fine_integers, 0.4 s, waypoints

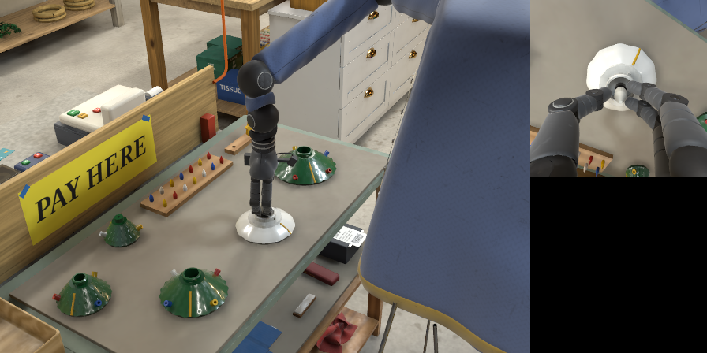R 620 -263 86, 4 -2 -100, -39 92 -3, 23, tips 0 -23 177, 15 23 178, -15 22 178. Base. Camera -152 899 1070, 46 -70 -54, -85 -53 -3
62026,-26305,8626,-6153,30488,-404,2307,0,-2334,17686,1517,2252,17792,-1517,2194,17796,0,0,0

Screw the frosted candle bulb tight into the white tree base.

62157,-26265,8623,-17631,25805,-590,2353,0,-2329,17691,1517,2297,17775,-1517,2204,17791,-2,-2,0
